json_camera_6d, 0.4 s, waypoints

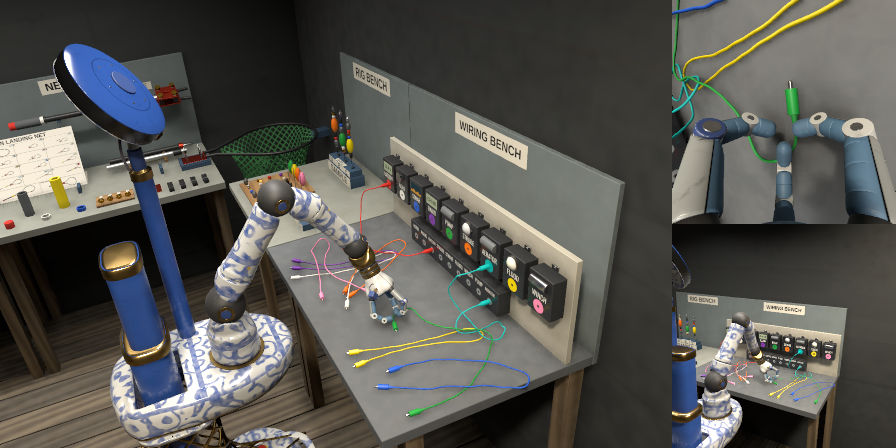R 181 277 1719, 50 86 11, -61 26 75, 21, tips 0 -18 132, 16 9 132, -16 10 132. Base. Camera 1930, -10 -87 -49
{"arm": {"position": [0.181, 0.277, 1.719], "rotation": [-0.613, 0.438, -0.658, -0.613, 0.262, 0.746], "gripper": 0.021, "thumb": [0.000, -0.018, 0.132], "index": [0.016, 0.009, 0.132], "middle": [-0.016, 0.010, 0.132]}, "base": [0.000, 0.000, 0.000]}

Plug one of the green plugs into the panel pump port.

{"arm": {"position": [0.177, 0.243, 1.700], "rotation": [-0.613, 0.438, -0.658, -0.613, 0.262, 0.746], "gripper": 0.021, "thumb": [0.000, -0.018, 0.133], "index": [0.016, 0.009, 0.132], "middle": [-0.016, 0.009, 0.132]}, "base": [0.000, 0.000, 0.000]}
